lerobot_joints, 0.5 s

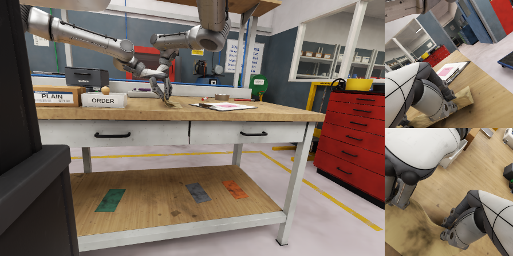R joints 60 39 -51 69 81 -83 -56, 728 -254 895, 1 -36 -93, -2 93 -36, 0, tips 17 38 134, 25 52 135, 2 53 135, -12 51 131. L joints 71 14 -80 78 96 -22 -28, 599 -257 895, 1 -39 -92, -2 92 -39, 0, tips 16 -38 134, 24 -52 135, 7 -54 136, -11 -53 132. Torso joints 765. Camera -224 -185 967, 94 -23 -25, -22 -97 6
{"right_j1.pos": 60.1, "right_j2.pos": 38.5, "right_j3.pos": -50.8, "right_j4.pos": 68.7, "right_j5.pos": 80.8, "right_j6.pos": -83.4, "right_j7.pos": -56.5, "right_grip.pos": 0, "right_thumb_x.pos": 16.5, "right_thumb_y.pos": 38.2, "right_thumb_z.pos": 134.1, "right_index_x.pos": 25.3, "right_index_y.pos": 52.2, "right_index_z.pos": 135.1, "right_middle_x.pos": 2.1, "right_middle_y.pos": 53.5, "right_middle_z.pos": 135.3, "right_ring_x.pos": -11.7, "right_ring_y.pos": 50.7, "right_ring_z.pos": 131.3, "left_j1.pos": 71.1, "left_j2.pos": 13.6, "left_j3.pos": -79.8, "left_j4.pos": 77.7, "left_j5.pos": 96.3, "left_j6.pos": -21.7, "left_j7.pos": -27.8, "left_grip.pos": 0, "left_thumb_x.pos": 16.4, "left_thumb_y.pos": -37.7, "left_thumb_z.pos": 134.5, "left_index_x.pos": 24.2, "left_index_y.pos": -51.6, "left_index_z.pos": 134.9, "left_middle_x.pos": 6.8, "left_middle_y.pos": -53.9, "left_middle_z.pos": 135.9, "left_ring_x.pos": -11.2, "left_ring_y.pos": -53.4, "left_ring_z.pos": 132.2, "t1.pos": 765.1}

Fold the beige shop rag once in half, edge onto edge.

{"right_j1.pos": 58.9, "right_j2.pos": 36.6, "right_j3.pos": -50.6, "right_j4.pos": 67.1, "right_j5.pos": 80.5, "right_j6.pos": -80.9, "right_j7.pos": -57.4, "right_grip.pos": 0, "right_thumb_x.pos": 22.5, "right_thumb_y.pos": 82.0, "right_thumb_z.pos": 110.1, "right_index_x.pos": 17.5, "right_index_y.pos": 27.6, "right_index_z.pos": 121.5, "right_middle_x.pos": 5.8, "right_middle_y.pos": 40.9, "right_middle_z.pos": 128.4, "right_ring_x.pos": -11.5, "right_ring_y.pos": 51.5, "right_ring_z.pos": 131.6, "left_j1.pos": 70.5, "left_j2.pos": 14.3, "left_j3.pos": -81.5, "left_j4.pos": 77.3, "left_j5.pos": 97.4, "left_j6.pos": -21.8, "left_j7.pos": -29.3, "left_grip.pos": 0, "left_thumb_x.pos": 22.5, "left_thumb_y.pos": -83.2, "left_thumb_z.pos": 110.2, "left_index_x.pos": 18.5, "left_index_y.pos": -28.3, "left_index_z.pos": 122.0, "left_middle_x.pos": 5.2, "left_middle_y.pos": -38.6, "left_middle_z.pos": 127.4, "left_ring_x.pos": -11.1, "left_ring_y.pos": -51.2, "left_ring_z.pos": 130.9, "t1.pos": 764.5}
